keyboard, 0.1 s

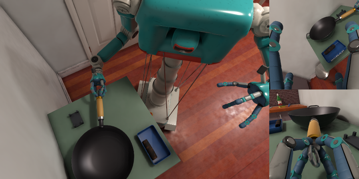R -182 813 349, 16 0 -99, -65 75 -10, 12, tips 0 -12 122, 13 0 122, 0 13 122, -13 0 121. L 327 510 189, -90 34 -29, -35 -13 93, 126, tips 0 73 123, 73 0 123, 0 -73 123, -73 0 123. Camera 881, 1 90 43, 100 -1 0

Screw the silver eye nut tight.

R> x12 thumb 0 -11 11 index 14 0 17 middle 0 14 16 ring -14 0 16
